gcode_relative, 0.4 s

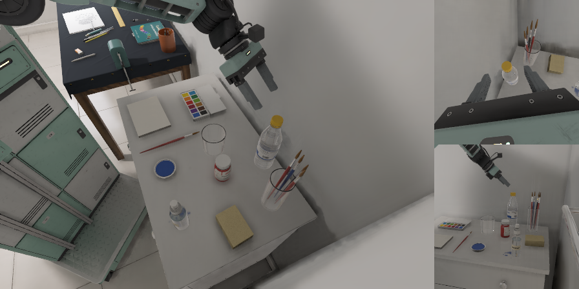R 856 283 274, 69 -19 -69, -26 -97 0, 72. Camera 888 -150 646, -20 55 -81, 94 35 1

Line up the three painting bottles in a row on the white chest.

G91 G1 X33.1 Y-8.8 Z-45.4
